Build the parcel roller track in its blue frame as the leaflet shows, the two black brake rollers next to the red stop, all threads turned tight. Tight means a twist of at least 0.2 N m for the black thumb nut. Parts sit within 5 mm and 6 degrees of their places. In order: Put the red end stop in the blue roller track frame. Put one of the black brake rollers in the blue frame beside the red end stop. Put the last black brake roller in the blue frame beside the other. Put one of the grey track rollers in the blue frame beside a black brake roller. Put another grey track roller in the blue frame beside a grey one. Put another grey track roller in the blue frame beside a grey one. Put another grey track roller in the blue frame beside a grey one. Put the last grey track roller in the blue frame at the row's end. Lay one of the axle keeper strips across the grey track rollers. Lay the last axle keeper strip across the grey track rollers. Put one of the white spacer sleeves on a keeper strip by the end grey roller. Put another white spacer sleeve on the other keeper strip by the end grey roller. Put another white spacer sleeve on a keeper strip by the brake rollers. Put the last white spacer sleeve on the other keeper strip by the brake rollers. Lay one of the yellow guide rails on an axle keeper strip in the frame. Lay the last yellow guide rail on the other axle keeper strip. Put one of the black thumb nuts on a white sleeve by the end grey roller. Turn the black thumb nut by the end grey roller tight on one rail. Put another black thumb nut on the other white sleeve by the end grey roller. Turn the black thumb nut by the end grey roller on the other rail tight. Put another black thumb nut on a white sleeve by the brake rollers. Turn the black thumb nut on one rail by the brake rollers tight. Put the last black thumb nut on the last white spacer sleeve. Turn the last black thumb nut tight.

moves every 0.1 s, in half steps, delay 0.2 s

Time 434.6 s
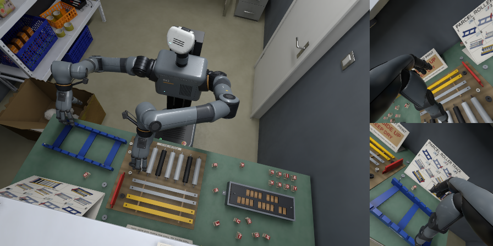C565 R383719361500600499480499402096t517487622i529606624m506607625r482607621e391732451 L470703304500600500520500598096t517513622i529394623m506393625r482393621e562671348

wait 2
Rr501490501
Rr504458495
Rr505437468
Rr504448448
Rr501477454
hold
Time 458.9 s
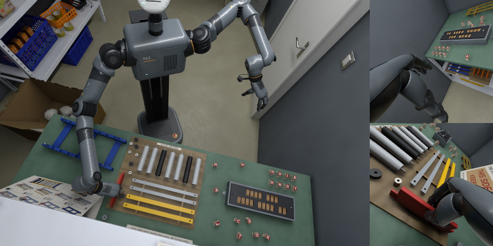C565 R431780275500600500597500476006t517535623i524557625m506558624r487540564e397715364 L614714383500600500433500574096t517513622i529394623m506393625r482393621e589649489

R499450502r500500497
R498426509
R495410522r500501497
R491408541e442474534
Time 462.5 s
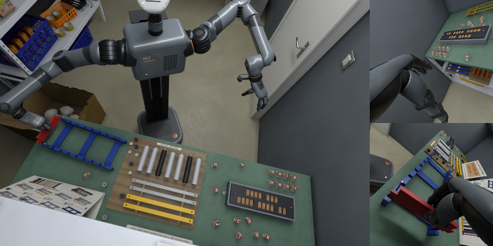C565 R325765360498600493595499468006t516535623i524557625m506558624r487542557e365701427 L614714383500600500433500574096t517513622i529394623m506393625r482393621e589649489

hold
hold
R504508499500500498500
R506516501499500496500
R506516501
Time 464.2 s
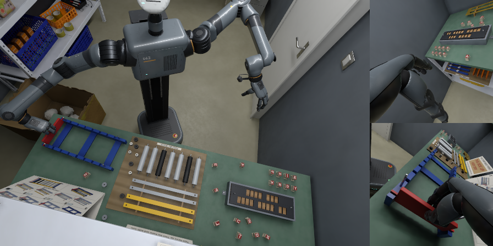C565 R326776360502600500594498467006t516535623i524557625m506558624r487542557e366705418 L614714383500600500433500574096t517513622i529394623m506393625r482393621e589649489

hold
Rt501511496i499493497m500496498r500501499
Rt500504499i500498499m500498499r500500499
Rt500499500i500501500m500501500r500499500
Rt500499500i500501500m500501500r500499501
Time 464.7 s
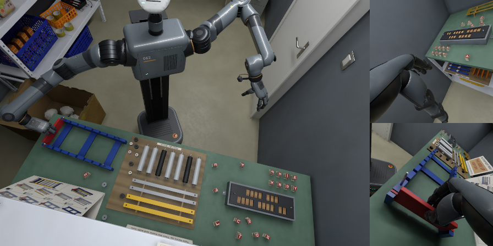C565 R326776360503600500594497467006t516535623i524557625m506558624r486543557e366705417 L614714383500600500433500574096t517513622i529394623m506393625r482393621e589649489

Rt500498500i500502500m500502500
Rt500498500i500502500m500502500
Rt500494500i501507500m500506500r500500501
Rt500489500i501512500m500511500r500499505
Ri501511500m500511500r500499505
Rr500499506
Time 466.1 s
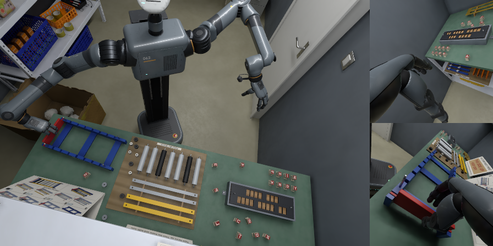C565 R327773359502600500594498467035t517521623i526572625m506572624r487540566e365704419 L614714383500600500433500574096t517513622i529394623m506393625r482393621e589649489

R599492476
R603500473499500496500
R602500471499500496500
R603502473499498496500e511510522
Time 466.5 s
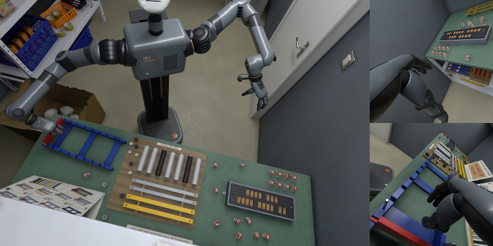C565 R343768355502600500595498468035t517521623i526572625m506572624r487540566e367704430 L614714383500600500433500574096t517513622i529394623m506393625r482393621e589649489

R605500473e510508516
R605500473e509510510
R603500473497498497500
R603500473
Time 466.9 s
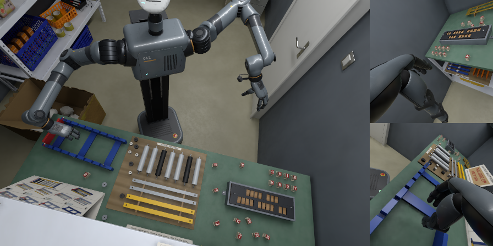C565 R365768349504600500595496469035t517521623i526572625m506573624r487540566e369707435 L614714383500600500433500574096t517513622i529394623m506393625r482393621e589649489

R603500473
R603500473
R603500473500498498500
R603498473499498496500
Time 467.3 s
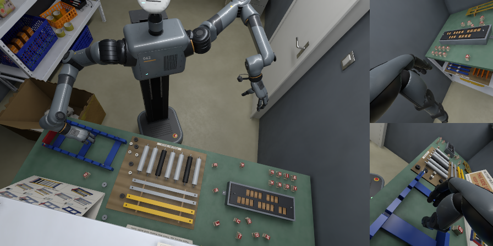C565 R387768343505600499595495470035t517521623i526572625m506572624r487540566e371710434 L614714383500600500433500574096t517513622i529394623m506393625r482393621e589649489

R603498473
R603500475498498499500
R601500474498498499500
R601498474
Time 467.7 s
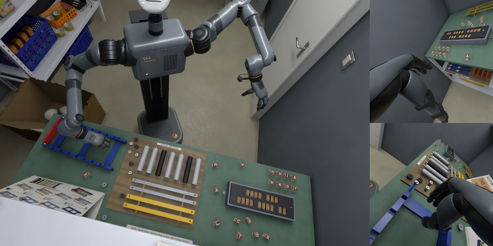C565 R409768337506600499595494471035t517521623i526572625m506572624r487540566e372713429 L614714383500600500433500574096t517513622i529394623m506393625r482393621e589649489

R603498473499498496500
R603500475
R603500473
R603500473498500499500
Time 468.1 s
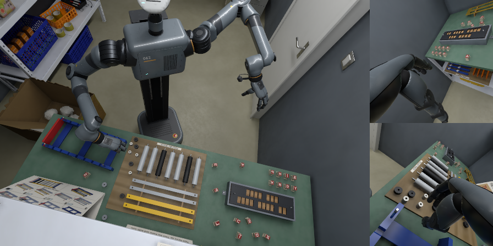C565 R431768331507600499596493472035t517521623i526572625m506573624r487540566e375718419 L614714383500600500433500574096t517513622i529394623m506393625r482393621e589649489

R603500475498498499500
R603500475
R601498474499498496500
R601498474
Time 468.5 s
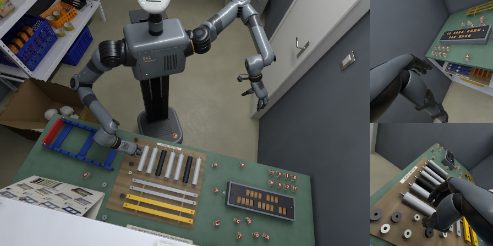C565 R454768325508600498596492473035t517521623i526572625m506573624r487540566e381725406 L614714383500600500433500574096t517513622i529394623m506393625r482393621e589649489

R601500474
R603500475498498499500
R603500475e572522450
R601500474e575518453
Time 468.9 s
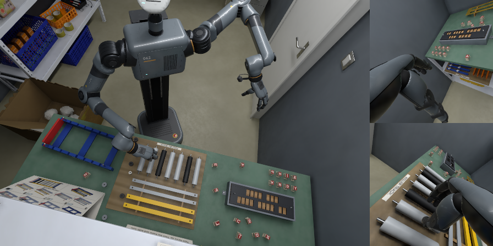C565 R476768319509600499596491474035t517521623i526572625m506573624r487540566e392731393 L614714383500600500433500574096t517513622i529394623m506393625r482393621e589649489

R601500474498500499500e575512453
R601500474497498497500e576506455
R601500474
R601500474
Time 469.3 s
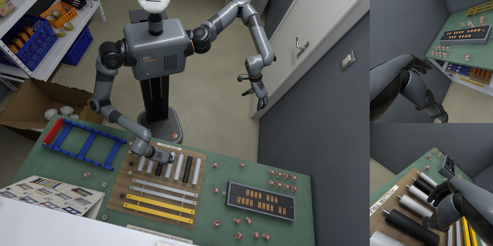C565 R498768313510600498596490475035t517521623i526572625m506573624r487540566e408734382 L614715383500600500433500574096t517513622i529394623m506393625r482393621e589649489

R601502474
R589518476498498499500
R571534481
R542540488
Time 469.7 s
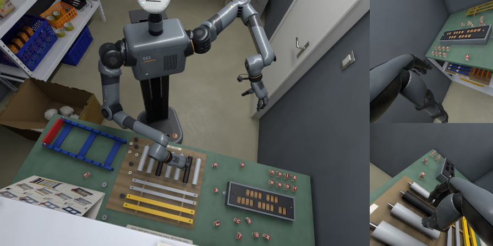C565 R520768307510599498596489476035t517521623i526572625m506573624r487540566e425733372 L614714383500600500433500574096t517513622i529394623m506393625r482393621e589649489

R515536494
R500524500
hold
hold
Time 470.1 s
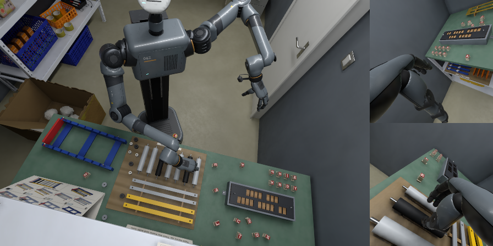C565 R531776305511599497597489477035t517521623i526572625m506573624r487540566e435731369 L614715383500600500433500574096t517513622i529394623m506393625r482393621e589649489

hold
R498512492500502498500
R497526488
R496534493
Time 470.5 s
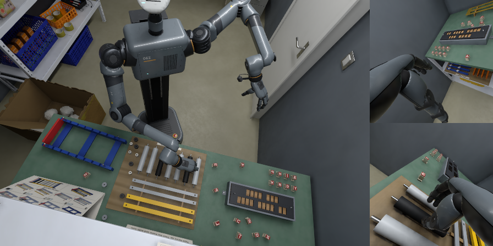C565 R530777305511599497597488477035t517521623i526572625m506573624r487540566e435732369 L614714383500600500433500574096t517513622i529394623m506393625r482393621e589649489

R497534497
R500532500
R500526500
R500514500
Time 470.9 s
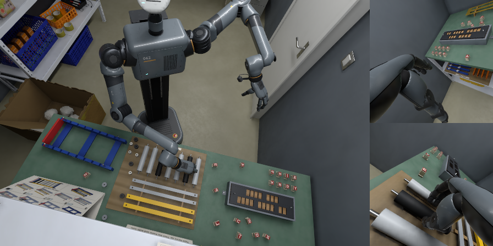C565 R530783303512599497596488476035t517521623i526572625m506573624r487540566e436732369 L614714383500600500433500574096t517513622i529394623m506393625r482393621e589649489

hold
hold
Rt500502500i500496500m500498500
Rt500504500i499494500m500495500
Rt500504500
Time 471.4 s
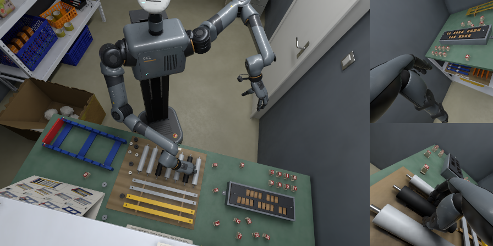C565 R530787303512599497596488476035t517521623i526572625m506573624r487540566e437732370 L614715383500600500433500574096t517513622i529394623m506393625r482393621e589649489

Rt500504500i500499499m500495500
Rt500502500i500497499m500499500
R498502500t500508499i500494499m500497499r500500498
Rt501513497i499491499m500494498r500500497
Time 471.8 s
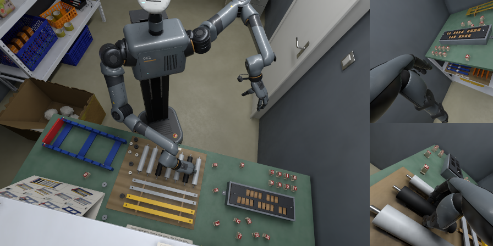C565 R530787303512599497596487476029t517524624i526569625m506569625r487540566e437732370 L614715383500600500433500574096t517513622i529394623m506393625r482393621e589649489

Rt501515496i499491498m500493497
R498498500t501516496i499489497m500491497r500500497
R500484500r500500497
R498464500
R492436502t502516496r500500497
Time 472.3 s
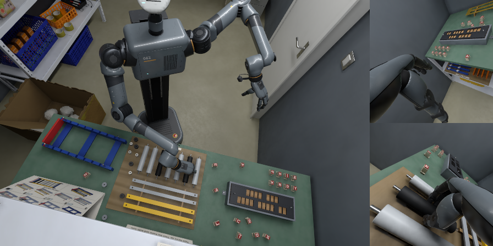C565 R530787303512599497596487476026t517525623i525568625m506568624r487540563e437732370 L614715383500600500433500574096t517513622i529394623m506393625r482393621e589649489

R483414504
R463410509
R440418517502500501500m500493498r500501498
R419442522503502503500
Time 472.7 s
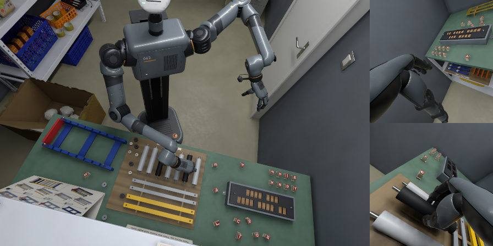C565 R528775303512599496596487476026t517525623i525567625m506568624r487540560e433732369 L614715383500600500433500574096t517513622i529394623m506393625r482393621e589649489

R405464525
R397482527503500503500r500501499
R395492527503500503500e426504543
R395498527501502504500
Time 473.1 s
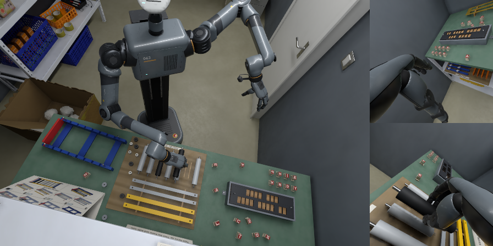C565 R512762308511599497596489475026t517525623i525567625m506568625r487541558e419733373 L614715383500600500433500574096t517513622i529394623m506393625r482393621e589649489

R396500529501502504500
R396500529503500505500
R395500527503500505500
R395500525503502503500
